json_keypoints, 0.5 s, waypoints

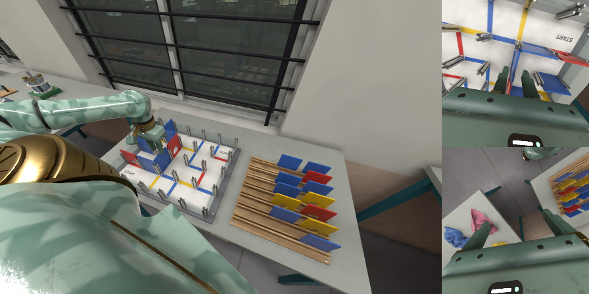R 403 -412 461, 0 0 -100, 0 100 0, 110. L 271 514 133, 0 0 -100, -32 95 0, 28. Base. Head 41 48. Camera 131 52 592, 51 44 -74, 65 -76 0
{"right": {"points": [403.3, -412.3, 580.7, 402.8, -477.2, 460.7, 403.0, -347.2, 460.7]}, "left": {"points": [270.9, 513.7, 252.9, 263.4, 536.5, 132.9, 278.9, 490.9, 132.9]}, "base": [0.0, 0.0, 0.000], "head": [0.708, 0.831]}

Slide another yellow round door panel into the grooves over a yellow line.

{"right": {"points": [403.5, -412.2, 580.7, 403.1, -477.1, 460.7, 403.2, -347.1, 460.8]}, "left": {"points": [272.2, 514.1, 279.7, 264.1, 536.8, 159.7, 279.7, 491.3, 159.7]}}
